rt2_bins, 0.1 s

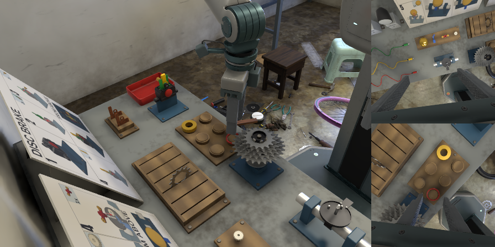R 562 -42 920, 3 -2 -100, -78 -62 -1, 54. L 589 343 1163, 0 0 -100, 0 -100 0, 128. Base. Camera 926 420 1430, -33 -68 -66, -86 50 -8

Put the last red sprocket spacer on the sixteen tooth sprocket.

0 128 128 125 128 128 128 147 128 128 128 128 128 128 0 128 128 128
